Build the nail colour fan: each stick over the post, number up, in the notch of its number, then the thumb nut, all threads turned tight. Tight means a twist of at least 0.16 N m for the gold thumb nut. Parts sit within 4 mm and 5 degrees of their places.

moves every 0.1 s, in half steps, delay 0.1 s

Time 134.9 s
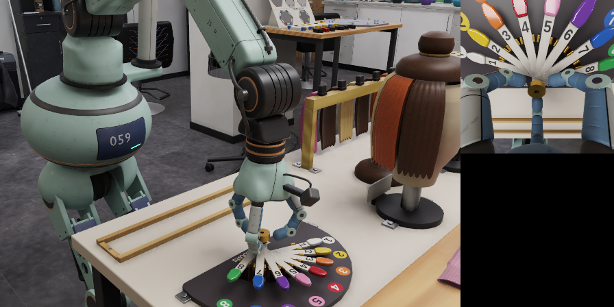C522 R512603410500600501403500478037t500474632i523513633m477513633e470493468

R500500500501394498500
R500500500500394500500
R500500500500392500500
R500500500501394498500
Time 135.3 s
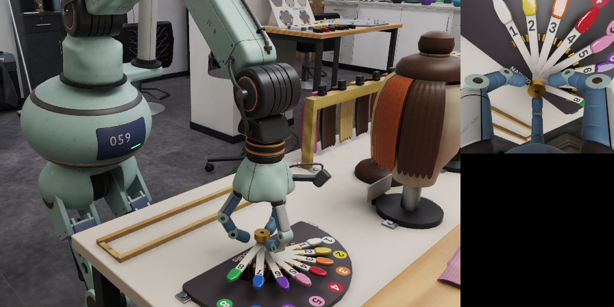C522 R512603410500600500457500410037t500474632i523513633m477513633e470493468

R500500500501394498500
R500500500500394500500
R500500500498392499500
R500500500499390497500
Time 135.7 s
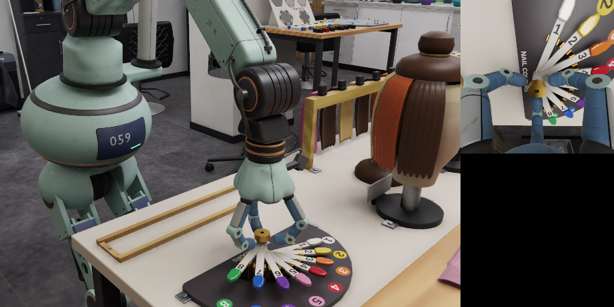C522 R512603410500600501534501406037t500474632i523513633m477513633e470493468

R500500500500392500500
R500500500500392500500
R500500500500394500500
R500500500500394500500
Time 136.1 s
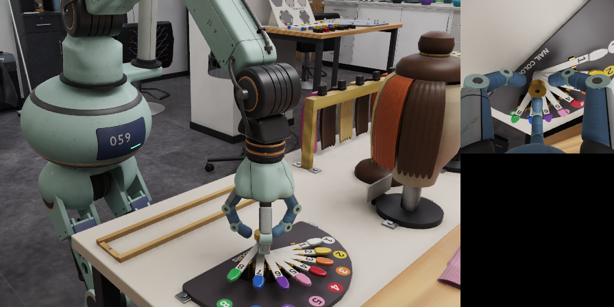C522 R512603410500600500592500460037t500474632i523513633m477513633e470493468

R500500500500394500500
R500500500501394498500
R500500500501392498500
R500500500500392500500
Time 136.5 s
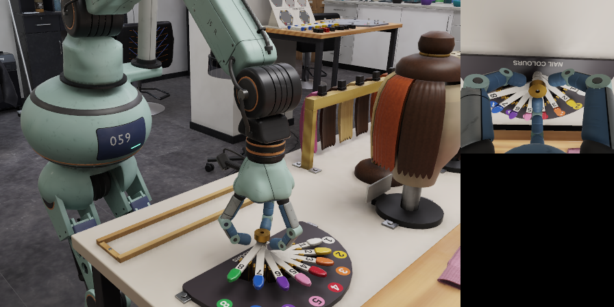C522 R512603410500600500596500527037t500474632i523513633m477513633e470493468

R500500500498392499500
R500500500498392499500
R500500500500392500500
R500500500500394500500t500506501i495497500m505497500
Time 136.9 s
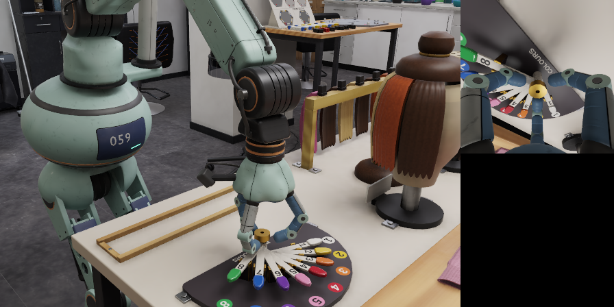C522 R512603410500600500538500592037t500474632i523513633m477513633e470493468

R500500500501406498500
R500500500501422498500t500506500
R500500500500444500500t500504500i495497500m505497500
R500500500500466500500i495497500m505497500
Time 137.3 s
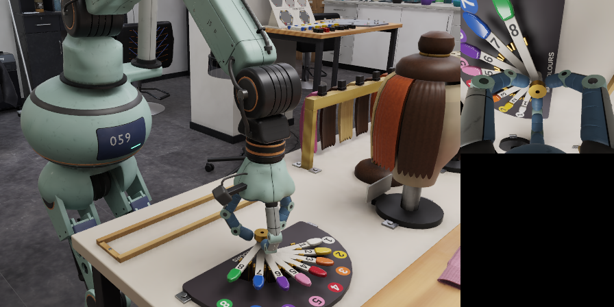C522 R512603410500600501469499595027t500479633i518511633m481511633e470493468

R500500500500494500500t500503500m501500500
R500500500500520500500t500499499i498499499m502499499
R500500500500546500500t500501498i496497497m505498497
R500502500500568500500i496498496m506497496
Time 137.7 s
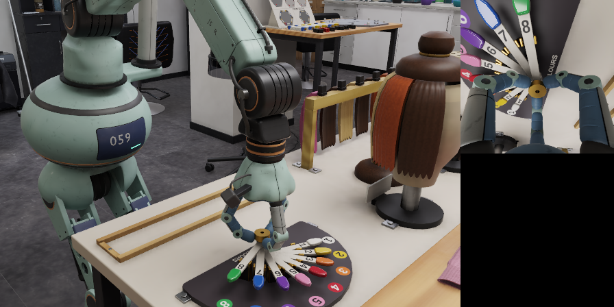C522 R512603410500600501462499592022t500481633i516509634m483510634e470493468

R500500500500586500500i496499497m504497497
R500500500499600502500i495499497
R500500500499606502500t500502498m504496497
R500500500500610500500t500503498i494499497
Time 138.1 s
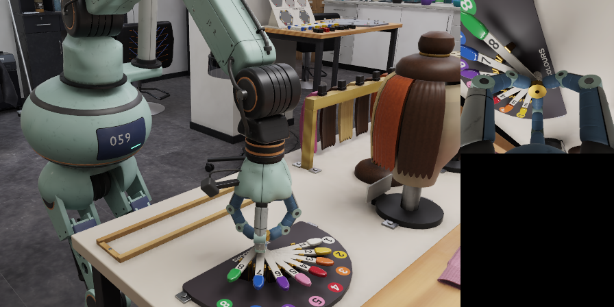C522 R512603410500600500512499599022t500481632i516508632m484510633e470493468

R500500500500608500500m505496497
R501498498502608501500t500503499
R501498498502608501500
R500500500500608500500
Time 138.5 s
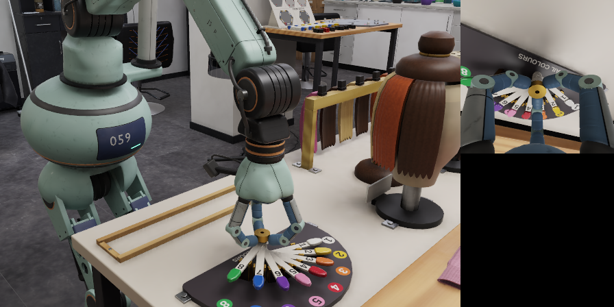C522 R512603410500600500586500552021t500481632i516508632m484509632e470493468

R500500500499608502500m504496497
R500498500501606503500
R500498500502608501500
R498500499500608500500
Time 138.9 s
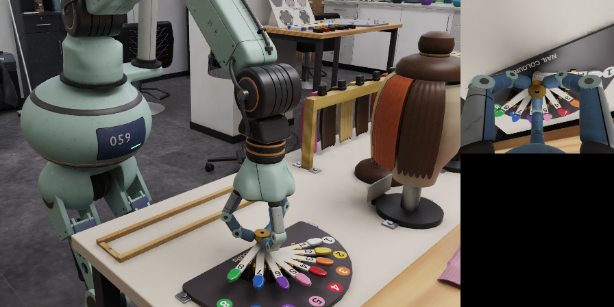C522 R512603410500600500599500484021t500481632i516508632m484509632e470493468

R498500499500610500500
R500500500500608500500
R500500500500606500500
R498498499499606502500
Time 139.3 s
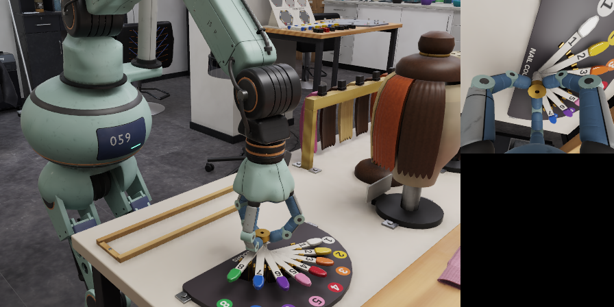C522 R513603410500600500556500417021t500481632i516508632m484509632e470493468

R498500499501608503500
R500500500500608500500
R500498500500606500500
R500498500500606500500
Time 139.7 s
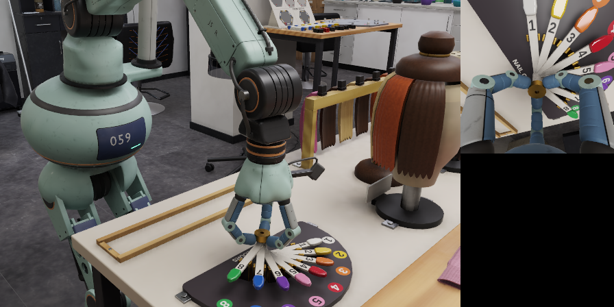C522 R513604410500600500470500405021t500481632i516508632m484509632e470493468

R500500500500608500500
R498500499500608500500
R498500499500610500500
R500500500501608503500
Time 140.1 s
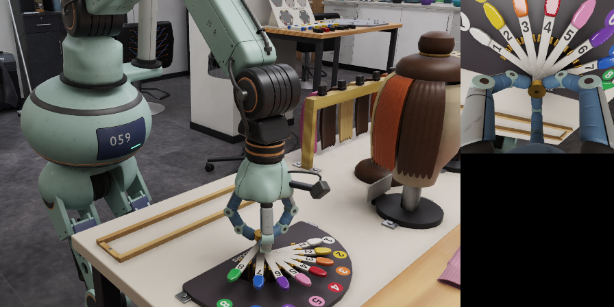C522 R512604410500600500411501455021t500481632i516508632m484508632e470493468

R500498500501608503500
R500498500500604500500
R500500500500594500500
R500500500499578502500
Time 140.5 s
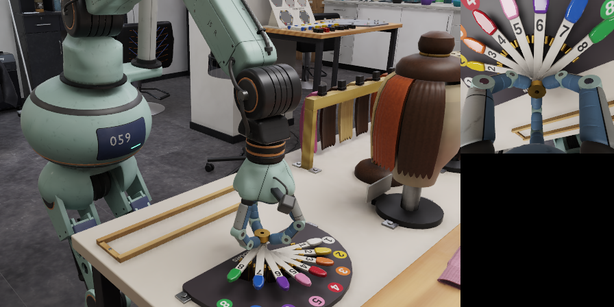C522 R512604410500600500405500532021t500481632i515508632m483508633e470493468

R500500500499558502500
R500498500500536500500
Rt500501499i496500498m503497498
R500500500500504500500
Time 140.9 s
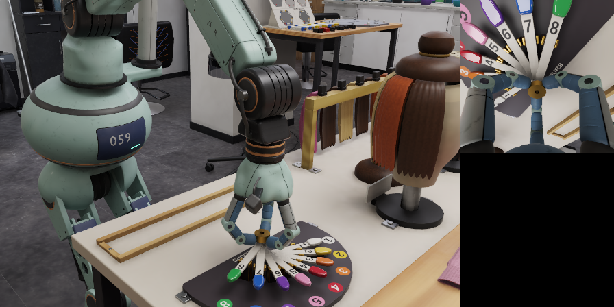C522 R512604410500600500429500570021t500481632i515508632m483509633e470493468

hold
hold
Rt500501500i498500499m502499499
R500498500500496500500t500501500i499500500m501500500
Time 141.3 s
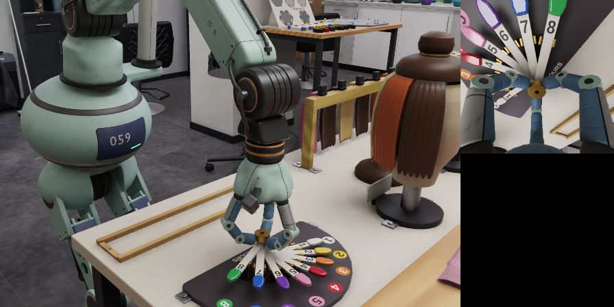C522 R512604410500600500430500571022t500480632i515509632m483508633e470493468

R500498500500486500500t500498500i502501500m498501500
R500500500500472500500t500496500i504502500m496502500
R500500500500452500500t500493500i507504499m494504499
R500500500500434500500t500495500
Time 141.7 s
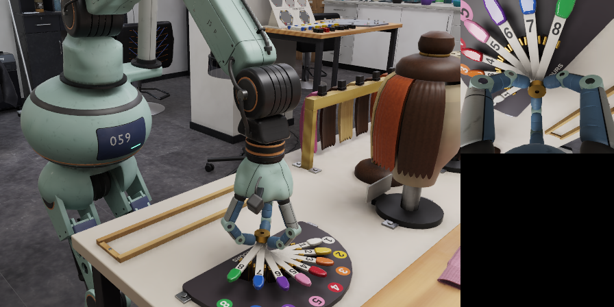C522 R512603410500600500425500566024t500479632i517509633m482509633e470493468

R500500500500416500500i504502500m498503500
R500500500501402498500
R500500500501394498500
R500500500500390500500
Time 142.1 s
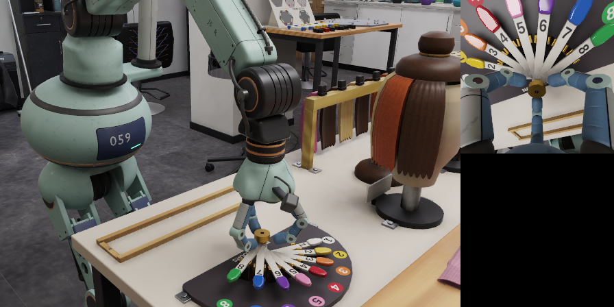C522 R512603410500600500400500508037t500474632i523513632m477513633e470493468

R500500500500390500500
R500500500501394498500
R500500500501394498500
R500500500498392499500
